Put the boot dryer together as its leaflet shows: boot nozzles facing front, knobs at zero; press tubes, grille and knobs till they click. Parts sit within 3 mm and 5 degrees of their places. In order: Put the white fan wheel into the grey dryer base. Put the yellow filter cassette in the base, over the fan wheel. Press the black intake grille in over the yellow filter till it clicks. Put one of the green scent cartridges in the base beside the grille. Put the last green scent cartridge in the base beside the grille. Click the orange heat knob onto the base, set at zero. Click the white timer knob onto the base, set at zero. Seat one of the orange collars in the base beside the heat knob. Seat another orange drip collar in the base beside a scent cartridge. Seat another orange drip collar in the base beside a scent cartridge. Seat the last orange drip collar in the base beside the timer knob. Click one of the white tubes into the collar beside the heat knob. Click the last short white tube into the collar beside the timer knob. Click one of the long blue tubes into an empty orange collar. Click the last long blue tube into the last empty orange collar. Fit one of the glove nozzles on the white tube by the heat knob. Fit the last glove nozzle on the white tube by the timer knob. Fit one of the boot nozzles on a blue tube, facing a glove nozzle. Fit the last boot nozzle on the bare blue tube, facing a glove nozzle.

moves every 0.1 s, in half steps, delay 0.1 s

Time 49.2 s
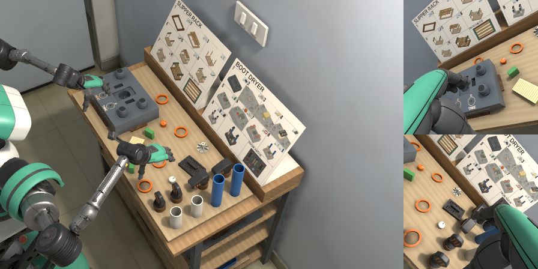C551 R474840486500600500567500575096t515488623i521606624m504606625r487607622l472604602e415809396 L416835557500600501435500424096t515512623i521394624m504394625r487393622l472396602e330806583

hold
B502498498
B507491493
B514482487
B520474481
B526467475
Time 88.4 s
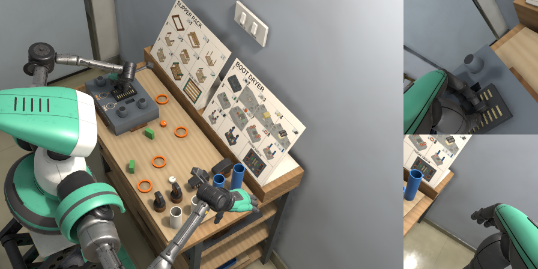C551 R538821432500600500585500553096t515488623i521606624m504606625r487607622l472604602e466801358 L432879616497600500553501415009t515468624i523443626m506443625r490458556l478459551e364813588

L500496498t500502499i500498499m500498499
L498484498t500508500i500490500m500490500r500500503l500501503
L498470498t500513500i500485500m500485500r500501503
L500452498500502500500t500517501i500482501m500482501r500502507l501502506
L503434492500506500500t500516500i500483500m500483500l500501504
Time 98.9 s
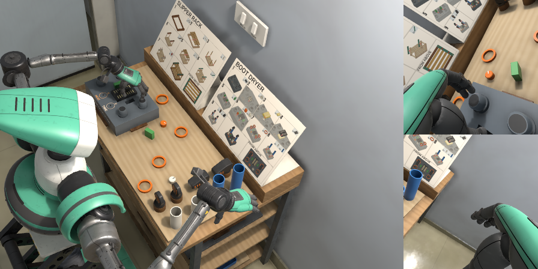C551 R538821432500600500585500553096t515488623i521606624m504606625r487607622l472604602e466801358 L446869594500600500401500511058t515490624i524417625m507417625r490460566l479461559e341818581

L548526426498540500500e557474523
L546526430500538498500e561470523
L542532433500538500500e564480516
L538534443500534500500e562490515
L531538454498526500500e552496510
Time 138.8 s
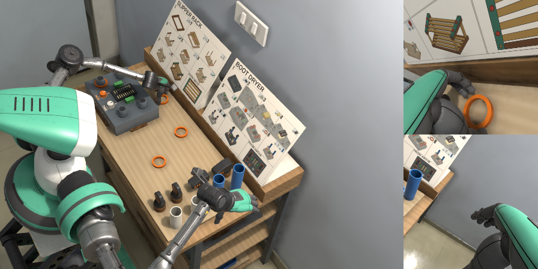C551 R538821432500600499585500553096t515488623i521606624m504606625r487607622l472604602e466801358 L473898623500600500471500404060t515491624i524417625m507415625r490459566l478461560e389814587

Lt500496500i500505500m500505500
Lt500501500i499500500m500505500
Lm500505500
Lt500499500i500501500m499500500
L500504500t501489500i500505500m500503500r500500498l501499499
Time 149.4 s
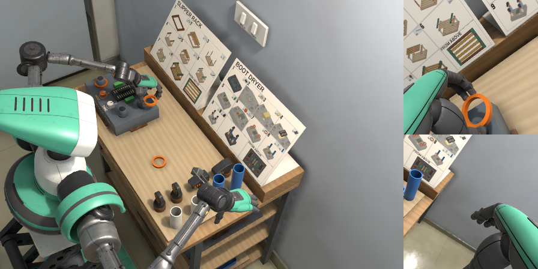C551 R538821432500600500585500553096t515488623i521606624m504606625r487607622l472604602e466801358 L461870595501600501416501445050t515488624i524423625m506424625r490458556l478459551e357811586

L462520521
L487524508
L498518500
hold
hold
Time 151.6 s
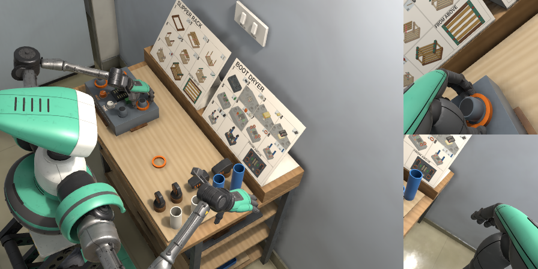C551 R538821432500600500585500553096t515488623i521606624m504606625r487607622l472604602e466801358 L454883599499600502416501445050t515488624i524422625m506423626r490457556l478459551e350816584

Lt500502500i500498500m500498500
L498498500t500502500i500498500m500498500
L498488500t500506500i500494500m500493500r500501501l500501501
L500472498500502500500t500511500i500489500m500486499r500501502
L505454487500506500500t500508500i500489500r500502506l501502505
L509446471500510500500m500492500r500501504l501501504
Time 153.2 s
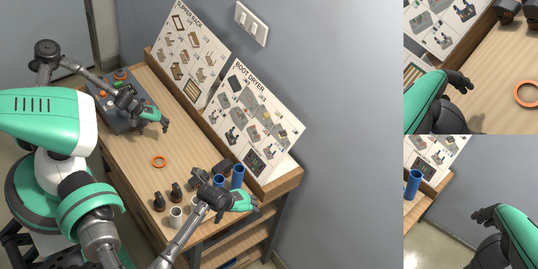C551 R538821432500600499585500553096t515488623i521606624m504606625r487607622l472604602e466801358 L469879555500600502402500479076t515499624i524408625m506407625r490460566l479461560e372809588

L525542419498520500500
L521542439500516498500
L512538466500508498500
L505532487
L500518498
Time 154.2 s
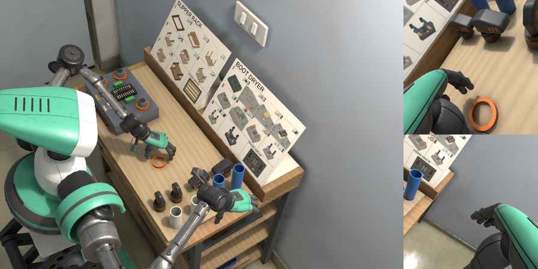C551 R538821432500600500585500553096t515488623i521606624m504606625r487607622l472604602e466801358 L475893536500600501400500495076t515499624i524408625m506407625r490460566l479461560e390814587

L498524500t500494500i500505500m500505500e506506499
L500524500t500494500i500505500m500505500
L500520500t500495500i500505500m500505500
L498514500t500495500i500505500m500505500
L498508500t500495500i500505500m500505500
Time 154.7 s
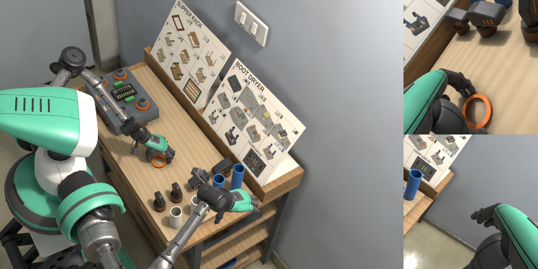C551 R539821432500600500585500553096t515488623i521606624m504606625r487607622l472604602e466801358 L475899536500600500400500495059t515490624i524416625m506415625r490460566l479461560e391816587

L500504500t500496500i500505500m500505500
Lt500496500i500505500m500505500
L500502500t500501500i499500500m500505500
Lt500497500i499501500m500501500
Lt501488499i499505499m500504499r500500498l500500498
Lt501479497i499510499m500507498r500500497
L498500500t501477497i499511499m500509498l501500497
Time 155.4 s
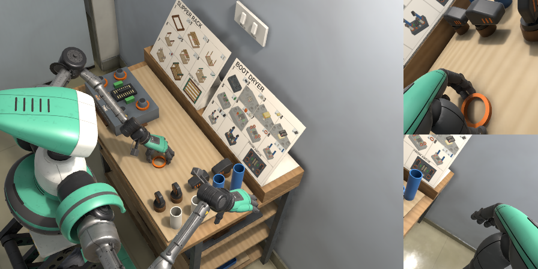C551 R538821432500600500585500553096t515488623i521606624m504606625r487607622l472604602e466801358 L475899536500600500400500495053t515488624i523420625m506420625r490460566l479461560e391817587

L500488502t501477496i499511499m500510498r500500497l501499497
L498472504i499512498m500511498r500500497
L491454511i499513498l500500498
L482442520t502478496r500500497l500500498
L469438540e432468506
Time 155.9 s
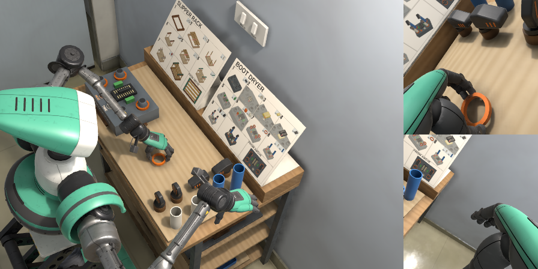C551 R539821432500600500585500553096t515488623i521606624m504606625r487607622l472604602e466801358 L474894537500600500400500495050t515486624i523421625m506421625r490460561l479460556e388814587

L454438556r500499497l500499498e408476503
L444446569e389492497
L437454576m500510498l500499498
L433462578r499499498l500499498
L433466580
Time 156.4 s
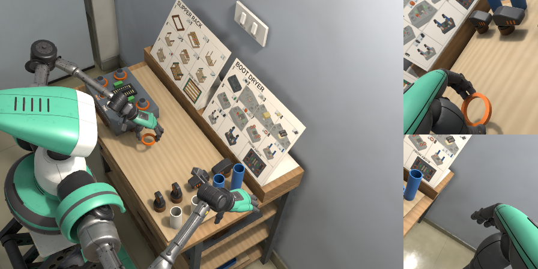C551 R538821432500600500585500553096t515488623i521606624m504606625r487607622l472604602e466801358 L462879552500600500400500495050t515486624i524421625m506421625r490459558l478459553e363811587

L433470582
L432474585r500498499
L432476585e420546453
L433480580
L442492571
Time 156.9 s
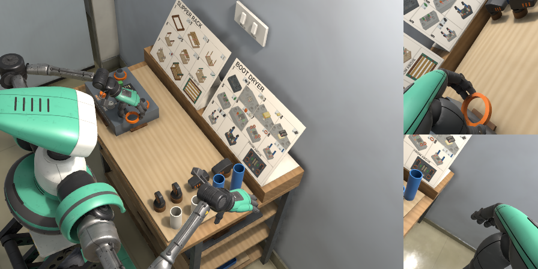C551 R538821432500600500585500553096t515488623i521606624m504606625r487607622l472604602e466801358 L444871573501600500400501496050t515486624i524421625m506421625r490457556l478458551e335821577

L453506558
L472520536
L488524516
L497518504
hold
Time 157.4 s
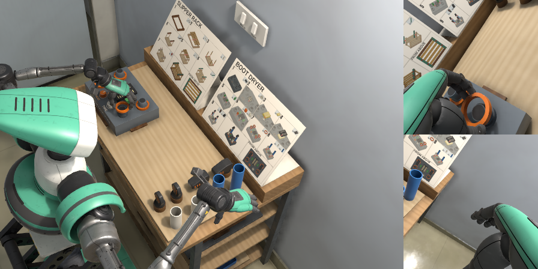C551 R538821432500600500585500553096t515488623i521606624m504606625r487607622l472604602e466801358 L434873585500600499400500496050t515486624i524421625m506421625r490457556l478458551e328826571

hold
hold
L500500500502500500500
L500504500
L498510500
L498514500
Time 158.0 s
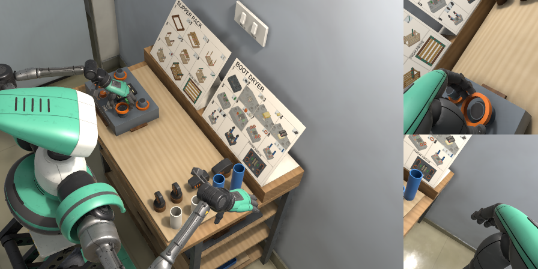C551 R538821432500600500585500553096t515488623i521606624m504606625r487607622l472604602e466801358 L434875585500600500400500496050t515486624i524421625m506421625r490457556l478458551e327826571

L500518502
L500522500
L500524500
L500522500e502506500
L500518500
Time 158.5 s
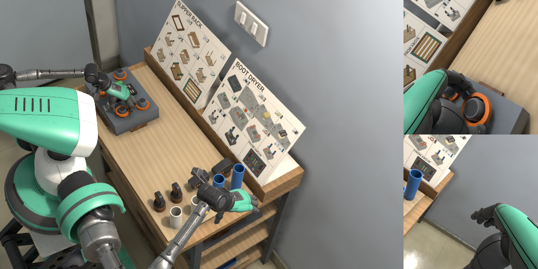C551 R538821432500600500585500553096t515488623i521606624m504606625r487607622l472604602e466801358 L434880586500600500400500496050t515486624i524421625m506421625r490457556l478458551e327826571

L500512500
L498508500
L500502500
hold
hold
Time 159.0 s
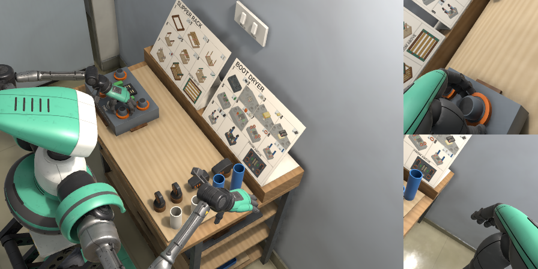C551 R538821432500600500585500553096t515488623i521606624m504606625r487607622l472604602e466801358 L434883586500600500400500496050t515486624i524421625m506421625r490457556l478458551e328827571

Lt501489499i500506500m500505499
L500502500t501500500i500501500m500501500
Lt500501500i500499500m500499500
Lt500502500i500498500m500498500
Lt500502500i500498500m500498500
L498498500t500503500i500497500m500497500
L498486500t500508500i500492500m500492500r500502504l500501501
L502470498l501502505
L507454491t500504500i500496500m500495500r500502507l500501504
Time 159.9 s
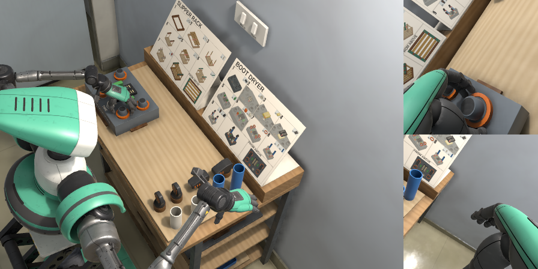C551 R538821432500600500585500553096t515488623i521606624m504606625r487607622l472604602e466801358 L434881586500600500400500496063t515492624i524414625m506414625r490458557l478459552e327827571

L516442480m500499500r500501505l500501503
L531442458r500501504l500500502
L549450438r500500502
L559464424r500500502l501500502
L564476416r500500502
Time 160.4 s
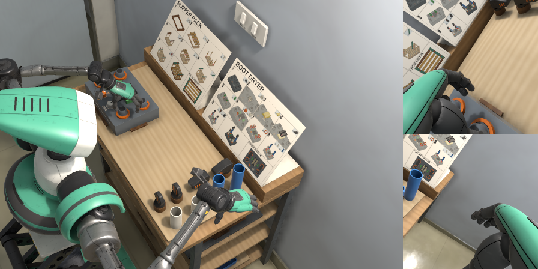C551 R538821432500600500585500553096t515488623i521606624m504606625r487607622l472604602e466801358 L442868575500600501400500496068t515495624i524412625m506412625r490460564l478460557e332823575

L566486412l500500502
L566494412
Re500502500 L566498412e603444532
L564500410e611440523
L560498408l501501501
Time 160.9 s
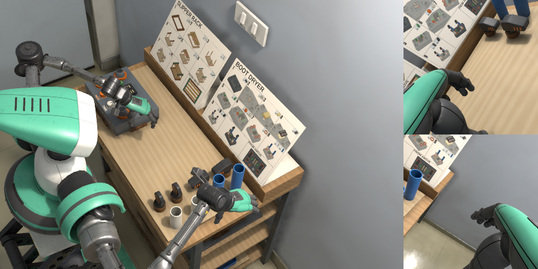C551 R538821432500600499585500553096t515488623i521606624m504606625r487607622l472604602e466801358 L459865552499600501400500496068t515495624i524412625m506412625r490460566l478460559e355811585

L557500405
L555500405
L553500403e619464482
L549500402e617468470
L544498400e614478460
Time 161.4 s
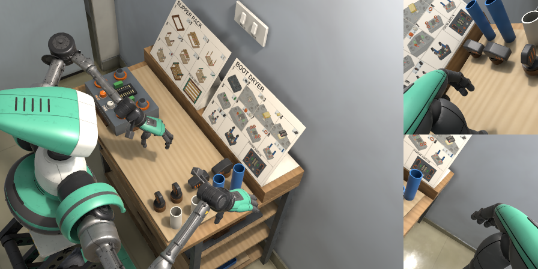C551 R538821432500600499585500553096t515488623i521606624m504606625r487607622l472604602e466801358 L474865527500600501400500495068t515495624i524412625m506412625r490460566l479461560e387799585

L540500399e607482453
L538498397
L534500397
L534498395
L532500395e584494424
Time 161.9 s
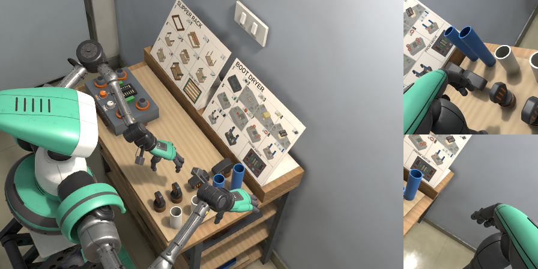C551 R538821432500600499585500553096t515488623i521606624m504606625r487607622l472604602e466801358 L485865500500600501400500495068t515495624i524412625m506412625r490460566l479461560e415794571

L530500396e577496416
L530502396e569502417
L528508400e561510416
L524512415e548520430
L518524433e540548451
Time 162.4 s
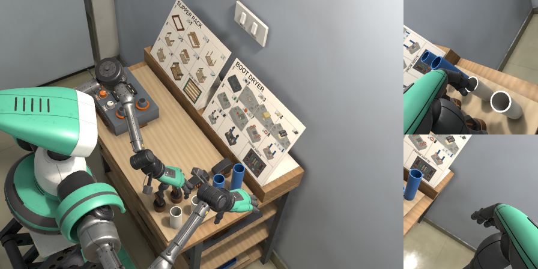C551 R538821432500600499585500553096t515488623i521606624m504606625r487607622l472604602e466801358 L493867473500600502400500495068t515495624i524412625m506412625r490460566l479461560e435794549

L511528460e527558477
L504528485e515554494
L502516498e505534505
Le500514504
hold
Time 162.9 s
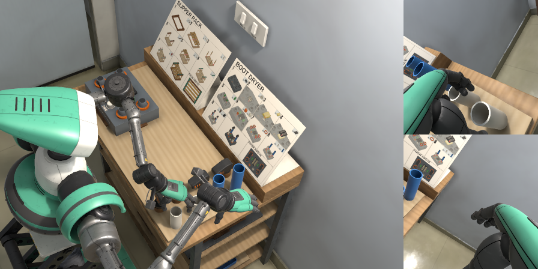C551 R539821432500600500585500553096t515488623i521606624m504606625r487607622l472604602e466801358 L495872465500600501400500495068t515495624i524412625m506412625r490460566l479461560e441806543

hold
L498512502500498500500t500497500i500503500m500503500
L497522504t500494500i500505500m500505500e502526504
L496526502i500505500m500505500e503536506
L498526502498500500500t500495500i500505500m500505500e501534506
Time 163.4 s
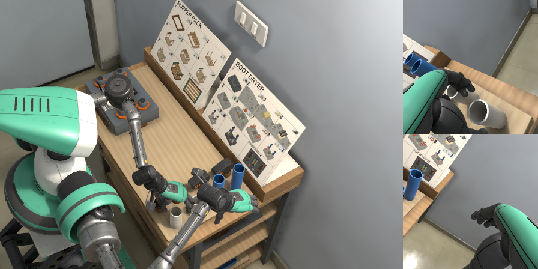C551 R538821432500600500585500553096t515488623i521606624m504606625r487607622l472604602e466801358 L494876466500600501400501494061t515491624i524415625m506415625r490460566l479461560e442809543

L500524500t500495500i500505500m500505500e500530504
L500522500i500505500m500505500e500530502
L500518500t500496500i500505500m500505500e500528502
L500512500t500496500i500505500m500505500e500526502
L500508500t500496500i500505500m500505500e500524500
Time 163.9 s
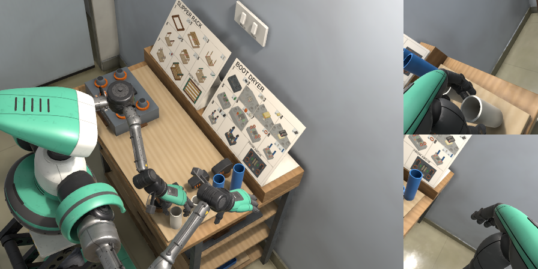C551 R538821432500600500585500553096t515488623i521606624m504606625r487607622l472604602e466801358 L494881466500600501400500495047t515485624i524422625m506423625r490460566l479461560e442817544

L500506500t500496500i500505500m500505500e498522502
Lt500496500i500505500m500505500
Lt500496500i500505500m500505500
Lt500501500i500501500m500505500
Lt500493499i499504499m500503499
L498494500t501480496i499509498m500508497r500499498l500500498e498506502
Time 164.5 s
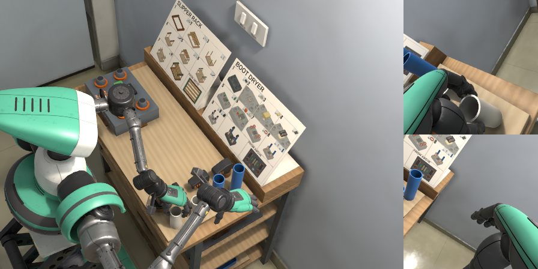C551 R538821432500600500585500553096t515488623i521606624m504606625r487607622l472604602e466801358 L494882466500600501400500495038t515482625i524428626m506429626r490460566l479461560e441821545

L498486500t503467490i498515496m500512495r500500497e498512502
L500476500t503465489i498516495m500514494l501500497e497518504
L500468500t503466489i498518495m499516494r500500497l501499497e497520504
L500458500m499517494r500500497e498504502
L500452500r500500497l500500498
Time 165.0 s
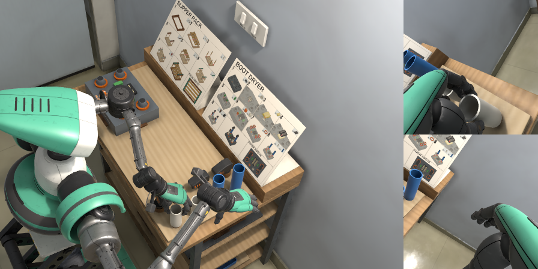C551 R538821432500600500585500553096t515488623i521606624m504606625r487607622l472604602e466801358 L494878466500600501400500495035t515479624i524429625m506430625r490460563l479461557e441824545

L498442504t503466489r500500497l500500498
L495436509
L489426527m500516494r500499497l500499498
L481422547
L474432568e465470561
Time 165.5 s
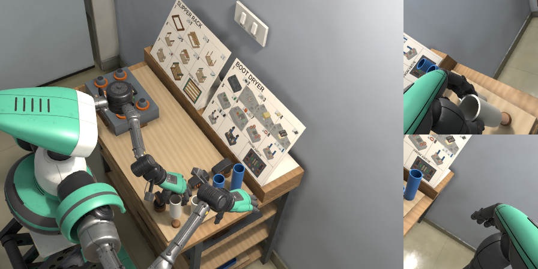C551 R539821432500600500585500553096t515488623i521606624m504606625r487607622l472604602e466801358 L493862468500600501400500495034t515479624i525430625m506431625r490460559l479460553e440819548

L468446584r499499498l500499498e452476572
L463460595500500500500e439488580
L461472599e429498579
L462482601r500498499l500499500e420504576
L460490601e412506571
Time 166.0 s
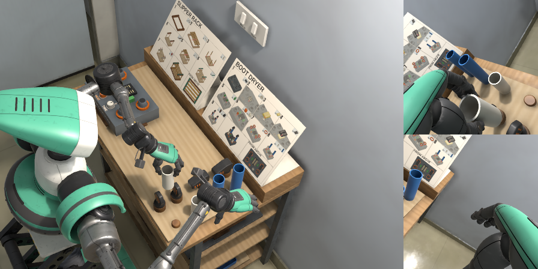C551 R538821432500600500585500553096t515488623i521606624m504606625r487607622l472604602e466801358 L485849490501600500400501494034t515479624i525430625m506430625r490458556l478459551e426815567

L460496603
L460496603
L458500604
L458500602
L456500600
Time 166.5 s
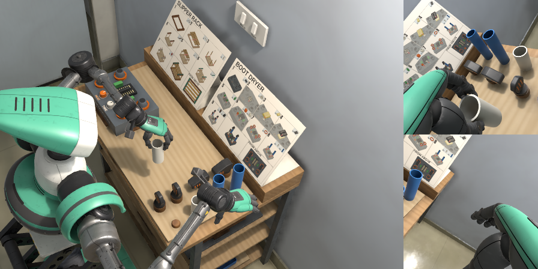C551 R539821432500600500585500553096t515488623i521606624m504606625r487607622l472604602e466801358 L474847517501600500400501495034t515479624i525430625m506430625r490457556l478458551e400818584

L455500598e378498521
L453500598
L451498598
L449500597
L449500597
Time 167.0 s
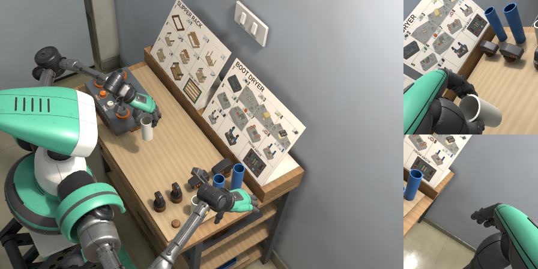C551 R538821432500600500585500553096t515488623i521606624m504606625r487607622l472604602e466801358 L462847544500600500400500495034t515479624i525430625m506430625r490457556l478458551e368819588

L447498597
L445498595
L443500593
L443500593
L442500591
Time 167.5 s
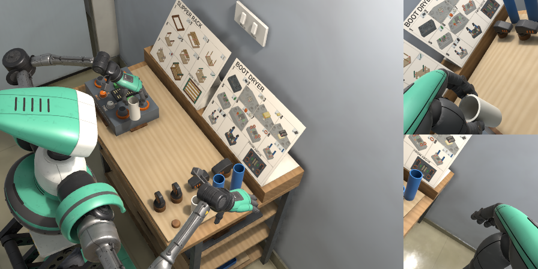C551 R538821432500600500585500553096t515488623i521606624m504606625r487607622l472604602e466801358 L448847569500600500400500495034t515479624i525430625m506430625r490457556l478458551e342816581

L440500590
L438500590e456496469
L436500588e462502472
L434500588502500502500
L434500588
